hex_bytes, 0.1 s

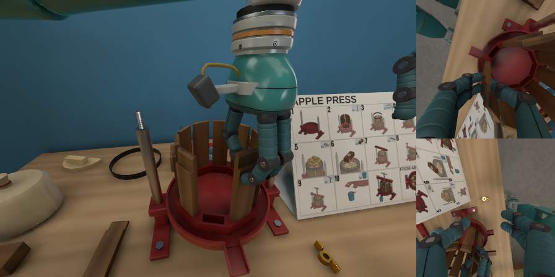R 239 51 138, -1 100 0, 2 0 -100, 54, tips 0 -36 145, 12 35 146, -12 35 146. L 58 142 174, 2 100 -5, -50 5 87, 7, tips 0 13 144, 12 -11 146, -12 -12 146. Base. Head 0 28. Camera 344, 0 47 88, 100 0 0

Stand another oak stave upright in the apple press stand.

8008008008008008009268008008008008008008008008008057FD82B800800800FFF800800800800800800800800800800800800800800
